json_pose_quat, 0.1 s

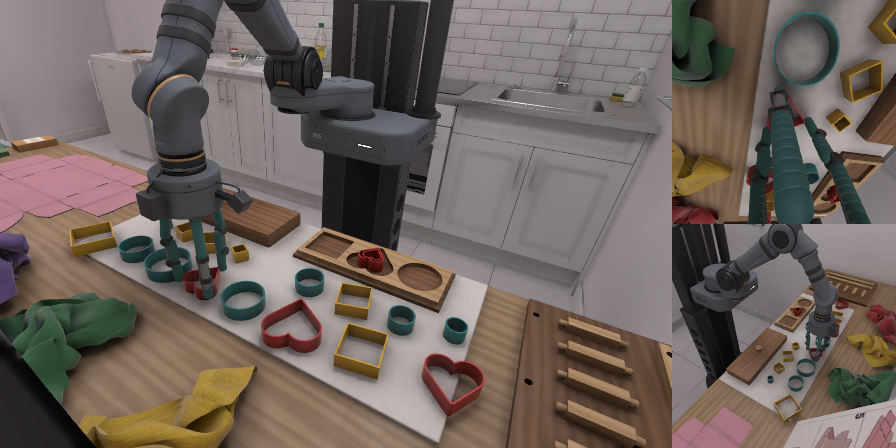R 575 8 35, 0 0 -100, -55 -84 0, 69. Camera 901 440 437, -76 -41 -50, -49 87 4
{"arm": {"position": [0.575, 0.008, 0.035], "rotation": [0.001, -0.958, 0.285, -0.001], "gripper": 0.069}}

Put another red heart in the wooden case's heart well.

{"arm": {"position": [0.574, 0.008, 0.038], "rotation": [0.001, -0.958, 0.285, -0.002], "gripper": 0.063}}
